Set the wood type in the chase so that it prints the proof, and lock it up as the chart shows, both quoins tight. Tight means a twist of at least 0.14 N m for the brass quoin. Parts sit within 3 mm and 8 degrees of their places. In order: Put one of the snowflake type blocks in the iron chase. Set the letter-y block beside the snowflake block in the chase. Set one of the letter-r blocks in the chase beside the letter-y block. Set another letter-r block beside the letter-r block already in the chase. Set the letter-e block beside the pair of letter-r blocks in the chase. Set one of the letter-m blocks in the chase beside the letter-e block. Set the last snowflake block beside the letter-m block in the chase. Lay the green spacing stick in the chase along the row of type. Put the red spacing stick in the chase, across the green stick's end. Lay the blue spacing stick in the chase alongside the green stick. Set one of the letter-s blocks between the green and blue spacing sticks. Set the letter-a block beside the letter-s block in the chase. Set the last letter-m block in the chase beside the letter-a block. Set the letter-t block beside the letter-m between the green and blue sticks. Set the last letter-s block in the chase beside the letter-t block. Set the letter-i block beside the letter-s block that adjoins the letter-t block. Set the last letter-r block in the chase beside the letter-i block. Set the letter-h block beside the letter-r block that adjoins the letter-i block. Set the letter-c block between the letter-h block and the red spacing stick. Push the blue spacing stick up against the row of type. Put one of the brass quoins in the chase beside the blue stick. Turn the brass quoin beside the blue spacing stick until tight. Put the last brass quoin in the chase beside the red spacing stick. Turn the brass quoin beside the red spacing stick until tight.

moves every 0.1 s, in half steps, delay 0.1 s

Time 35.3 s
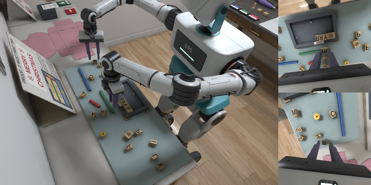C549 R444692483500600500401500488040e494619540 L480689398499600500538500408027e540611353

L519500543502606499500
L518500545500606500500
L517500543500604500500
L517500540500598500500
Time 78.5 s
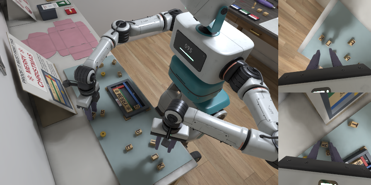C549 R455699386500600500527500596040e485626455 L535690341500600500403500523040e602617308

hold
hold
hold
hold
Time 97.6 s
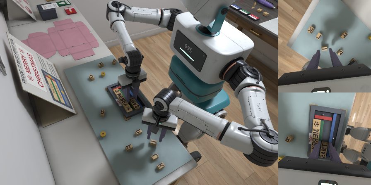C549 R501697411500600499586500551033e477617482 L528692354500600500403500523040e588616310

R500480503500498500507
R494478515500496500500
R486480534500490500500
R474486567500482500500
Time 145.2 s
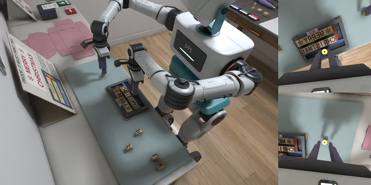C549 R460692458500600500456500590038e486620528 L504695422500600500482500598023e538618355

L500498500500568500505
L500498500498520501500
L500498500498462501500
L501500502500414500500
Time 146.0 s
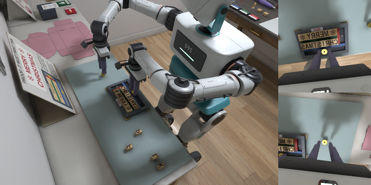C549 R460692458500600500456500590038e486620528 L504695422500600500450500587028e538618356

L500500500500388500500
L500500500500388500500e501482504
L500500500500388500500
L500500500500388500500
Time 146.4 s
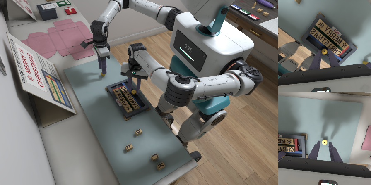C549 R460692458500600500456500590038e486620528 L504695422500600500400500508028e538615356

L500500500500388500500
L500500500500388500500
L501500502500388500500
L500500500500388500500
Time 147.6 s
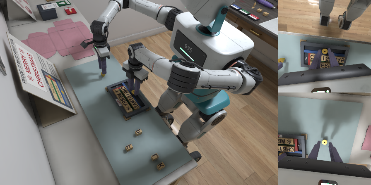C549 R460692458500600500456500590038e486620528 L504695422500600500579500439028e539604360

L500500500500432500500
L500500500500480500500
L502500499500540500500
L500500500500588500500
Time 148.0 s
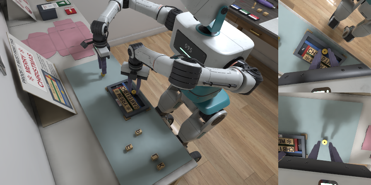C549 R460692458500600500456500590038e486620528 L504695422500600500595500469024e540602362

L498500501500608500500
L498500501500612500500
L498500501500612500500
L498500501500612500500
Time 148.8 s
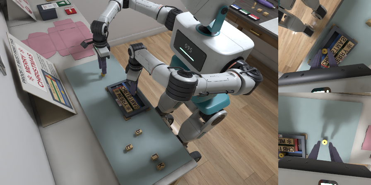C549 R460692458500600500456500590038e486620528 L504695422500600500471500404023e539611357

L500500500500612500500
L500500500500612500500
L500500500500612500500
L500500500500612500500
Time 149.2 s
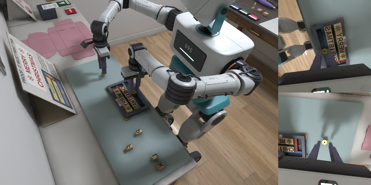C549 R460692458500600500456500590038e486620528 L504695422500600500405500469023e538614357

L499500498500612500500
L499500498500612500500
L500500500500612500500
L498500501498612501500e500500500
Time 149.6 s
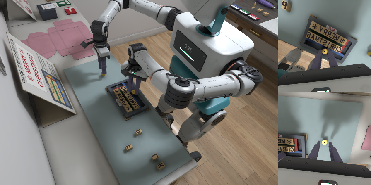C549 R460692458500600500456500590038e486620528 L504695422500600501414500551023e538617356

L498500501498612501500
L498500501500612500500
L500500500500612500500
L500500500500604500514
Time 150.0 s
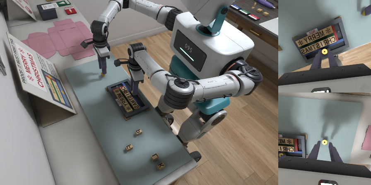C549 R460692458500600500456500590038e486620528 L504695422500600500482500598023e538618356

L500500500500568500505
L500500500500528500500
L500500500500508500500
hold
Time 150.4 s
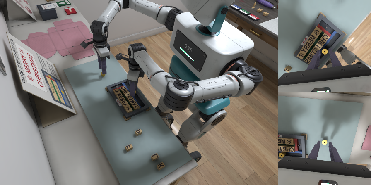C549 R460692458500600500456500590038e486620528 L504695422500600500524500597029e538620355

hold
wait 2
L504500502500456500500
L508502501500412500500
L507504502500398500500
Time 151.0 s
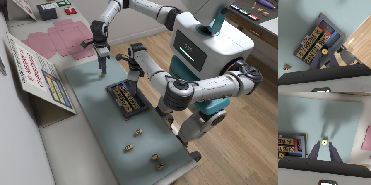C549 R460692458500600500456500590038e486620528 L504695422500600500512500599028e538619355

L504506505500398500500
L501506507500400500500
L498506504500400500500e499490506
L497504502500400500500
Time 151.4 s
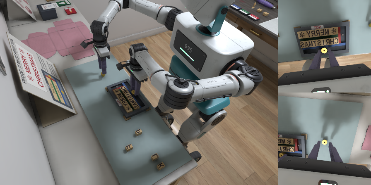C549 R460692458500600500456500590038e486620528 L505696423500600500439500579028e538618356

L497502502500408500491
L497500502500442500500
L497500500501482502500
L502500499501534502500
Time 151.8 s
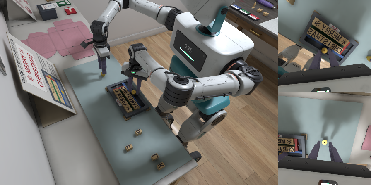C549 R460692458500600500456500590038e486620528 L505697424500600500404500528028e537617358

L503500498500578500500
L503500498500598500500
L503500498500602500500
L502500496500602500500
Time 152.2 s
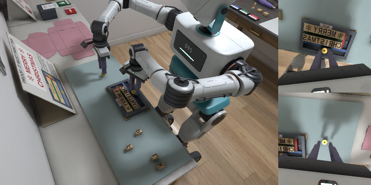C549 R460692458500600500456500590038e486620528 L505697423500600500427500568024e538618356

L502500496500600500500
L501500494500600500500
L501500494500594500515
L502500496500562500505
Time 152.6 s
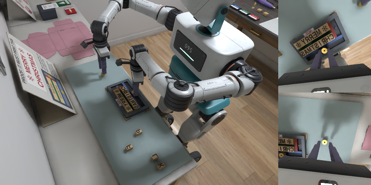C549 R460692458500600500456500590038e486620528 L506697422500600500495500600023e538620355

L504498499500520500500
L504498502499466498500
L504498505499420498500e499486506
L498500507500402500500
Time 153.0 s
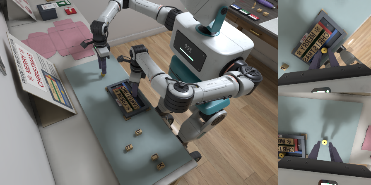C549 R460692458500600500456500590038e486620528 L506697422500600500512500599029e538621354

L495502507500400500500
L494500505500400500500
L495500504500400500500
L497500502500400500500
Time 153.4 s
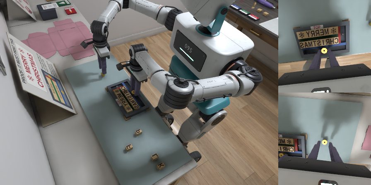C549 R460692458500600500456500590038e486620528 L505697423500600500440500580028e538618356

L497500502500406500491
L497500502500438500500
L497500500501480502500
L502500499501534502500
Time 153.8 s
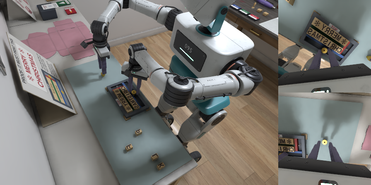C549 R460692458500600500456500590038e486620528 L505697424500600500404500528028e537617357

L503500498500578500500
L503500498500598500500
L503500498500602500500
L502500496500602500500
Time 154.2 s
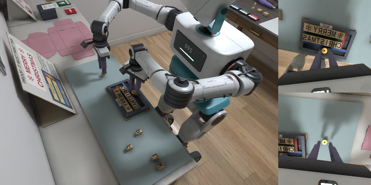C549 R460692458500600500456500590038e486620528 L505697423500600500427500569024e538618356

L502500496500600500500
L501500494500600500500
L501500494500594500514e502496496
L502500496500562500505
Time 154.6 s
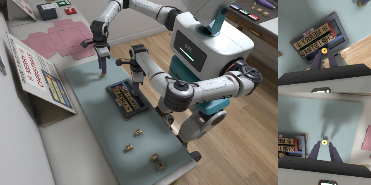C549 R460692458500600500456500590038e486620528 L506697422500600500496500600024e538620355

L504500499500520500500
L504500502500466500500
L500500503498420501500
L498500507500402500500
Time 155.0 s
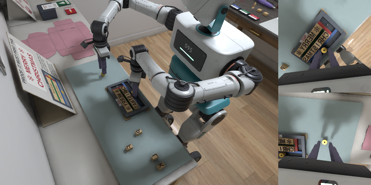C549 R460692458500600500456500590038e486620528 L506697422500600501512499599029e538619354

L496500508500400500500
L495500504500400500500
L494498502500398500500
L494498502502398499500
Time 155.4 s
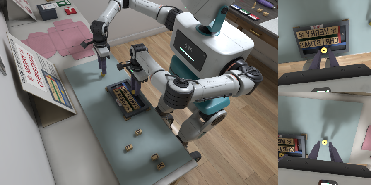C549 R460692458500600500456500590038e486620528 L506697423500600500440500580029e538618356

L495500504502406499491
L497502502500440500500
hold
L502500499500534500500
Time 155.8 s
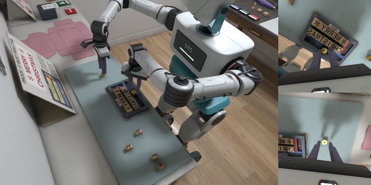C549 R460692458500600500456500590038e486620528 L504697424500600500404500528029e537617357

L505500496500580500500
L503498498500598500500
L502498496500602500500
L502498496500602500500
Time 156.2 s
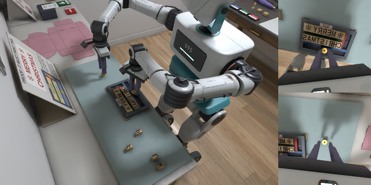C549 R460692458500600500456500590038e486620528 L505697423500600500427500569024e537618356

L501498494500600500500
L501498494500600500500
L499498496500594500515
L502498496500562500505
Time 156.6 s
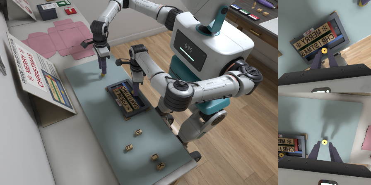C549 R460692458500600500456500590038e486620528 L506697422500600500486500599024e538620355

L504498499501520502500
L503500500500466500500e500492503
L498502504500420500500
L498500507500402500500
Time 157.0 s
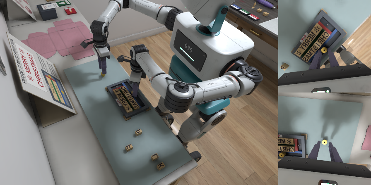C549 R460692458500600500456500590038e486620528 L506697422500600500512500599029e538620354

L498500507500400500500
L497500505500400500500
L495500504500398500500
L494500502500398500500
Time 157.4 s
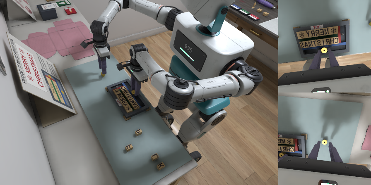C549 R460692458500600500456500590038e486620528 L506697423500600500440500580029e538619356

L494500502500406500491e499488506
L497500502500440500500
L498500501500474500500
hold
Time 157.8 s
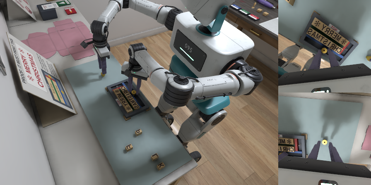C549 R460692458500600500456500590038e486620528 L505697424500600500404500528029e537617357

hold
hold
hold
L502500499501542502500
L503500498501584502500
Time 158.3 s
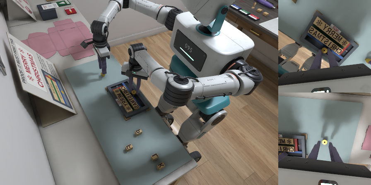C549 R460692458500600500456500590038e486620528 L505697424500600500403500525024e537617358

L503500498500600500500
L503500498499600498500
L502500496500600500500
L502500496500602500500
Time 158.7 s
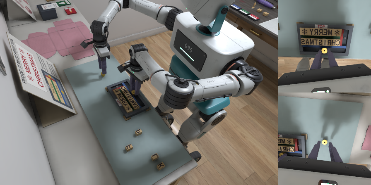C549 R460692458500600500456500590038e486620528 L505697423500600500442500581024e538619356

L501500494500602500500
L501500494500594500515
L502500496500562500505
L504500499500520500500
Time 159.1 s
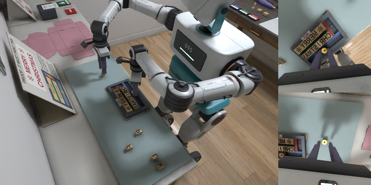C549 R460692458500600500456500590038e486620528 L506697422500600500513500599024e538621354

L504500502500464500500
L500500503499420498500
L498500507499402498500e497488510
L497500505500400500500
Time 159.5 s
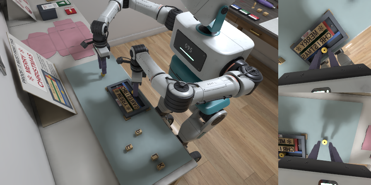C549 R460692458500600500456500590038e486620528 L506697422500600500494500600029e538620355

L497500505500400500500
L495500504500398500500
L494500502500400500500
L494500502500406500491
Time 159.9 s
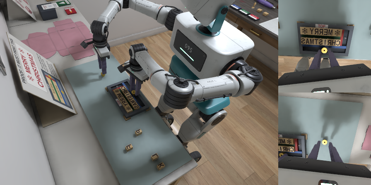C549 R460692458500600500456500590038e486620528 L505697423500600500426500567029e537618356

L497500502500438500500
L498500501500480500500
L502500499500536500500
L503500498501580502500
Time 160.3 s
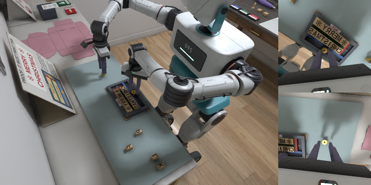C549 R460692458500600500456500590038e486620528 L505697424500600500404500527024e537617357

L503500498501598502500
L502500496500600500500
L502500496500600500500e502500496
L501500494500602500500
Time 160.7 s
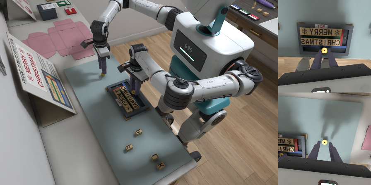C549 R460692458500600500456500590038e486620528 L506697423500600500442500581024e538619356

L501500494500602500500
L499500496500594500515
L502500496500562500505
L504500499500520500500
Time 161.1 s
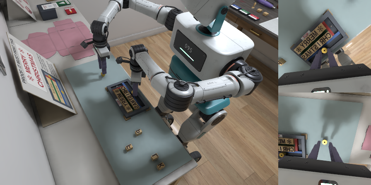C549 R460692458500600500456500590038e486620528 L506697422500600500513500599023e538620355

L504500502500464500500
L501500504500420500500
L498500507500402500500
L496500508500400500500
